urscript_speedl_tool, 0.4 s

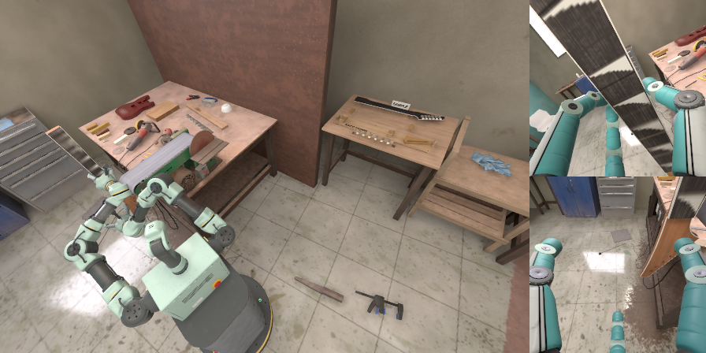R -915 991 633, -78 40 48, 62 49 61, 142, tips 0 -82 147, 72 41 146, -72 41 147. L -959 758 767, -83 1 56, 56 -2 83, 36, tips 0 43 149, 9 -15 148, -10 -15 148. Base. Camera 2022, -8 75 66, 99 11 0

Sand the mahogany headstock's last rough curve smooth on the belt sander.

speedl(in_tool([0.000, 0.000, 0.000, 0.00, 0.00, 0.00]), a=5) # right
rq_move(0) # right
set_thumb([0.000, 0.000, 0.000]) # right
set_index([0.000, 0.000, 0.000]) # right
set_middle([0.000, 0.000, 0.000]) # right
speedl(in_tool([0.000, 0.000, 0.000, 0.00, 0.00, 0.00]), a=5) # left
rq_move(216) # left
set_thumb([0.000, 0.000, 0.000]) # left
set_index([0.000, 0.000, 0.000]) # left
set_middle([0.000, 0.000, 0.000]) # left
set_base([0.000, 0.000, 0.000])
